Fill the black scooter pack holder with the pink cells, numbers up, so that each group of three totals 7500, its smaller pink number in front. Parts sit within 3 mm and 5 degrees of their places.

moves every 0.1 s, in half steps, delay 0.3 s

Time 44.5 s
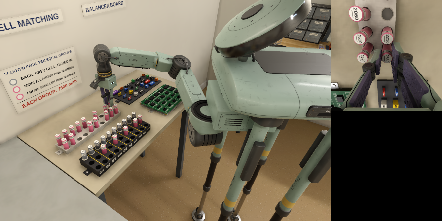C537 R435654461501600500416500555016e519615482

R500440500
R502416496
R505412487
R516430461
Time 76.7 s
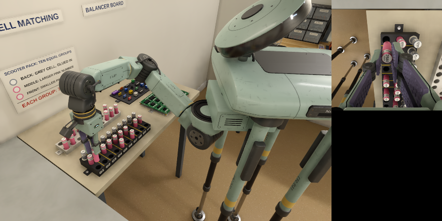C537 R442640370500600500417500555016e479603449

hold
hold
hold
R500510500
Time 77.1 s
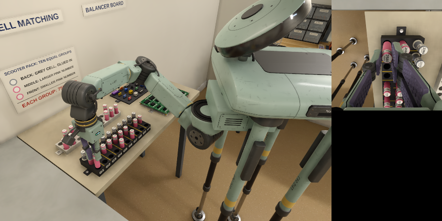C537 R443645370500600500417500555016e478605450

R500524500
R500536500
R500540500
R500528500
R499512502500500500510
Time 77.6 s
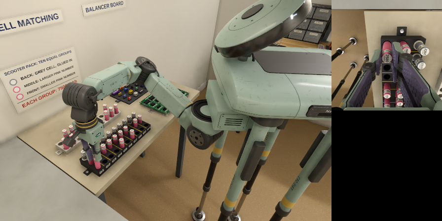C537 R443649370500600500417500555016e478607451

R500504500500500500506
R500502500
hold
hold
